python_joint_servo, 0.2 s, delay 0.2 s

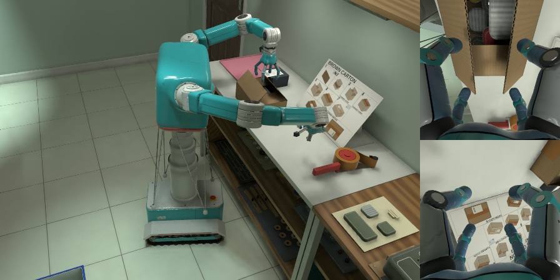R joints 96 74 -100 74 -29 62 110, 569 -320 154, 16 64 -75, 27 70 66, 66, tips 0 -39 124, 40 0 123, 0 40 124, -40 0 123. L joints 103 39 -68 93 105 -98 -43, 440 69 213, 0 0 -100, 50 86 0, 90, tips 0 51 123, 52 0 123, 0 -52 123, -52 0 123. Torso joints 354. Base. Camera 20 -1609 1112, 6 79 -61, 100 -6 2
right.servo_j([1.675, 1.292, -1.743, 1.298, -0.509, 1.078, 1.917])
right.gripper.move(0.066)
right.move_thumb(0.000, -0.039, 0.124)
right.move_index(0.040, 0.000, 0.123)
right.move_middle(0.000, 0.040, 0.124)
right.move_ring(-0.040, 0.000, 0.123)
left.servo_j([1.804, 0.688, -1.188, 1.623, 1.841, -1.709, -0.748])
left.gripper.move(0.090)
left.move_thumb(0.000, 0.051, 0.123)
left.move_index(0.052, 0.000, 0.123)
left.move_middle(0.000, -0.052, 0.123)
left.move_ring(-0.052, 0.000, 0.123)
torso.move(0.354)
base.move(0.000, 0.000, 0.000)

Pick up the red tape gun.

right.servo_j([1.755, 1.193, -1.929, 1.125, -0.857, 0.970, 2.080])
right.move_middle(0.000, 0.040, 0.123)
left.servo_j([1.804, 0.688, -1.188, 1.622, 1.841, -1.709, -0.749])
